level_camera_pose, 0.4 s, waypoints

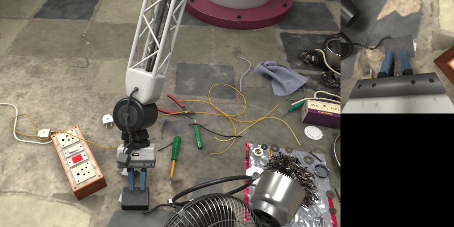R -92 700 353, 0 73 -68, -100 0 0, 19. Camera 746, 0 76 65, 100 1 0
R477675338500573432400500500019

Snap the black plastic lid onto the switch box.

R477670343500573432400500500056
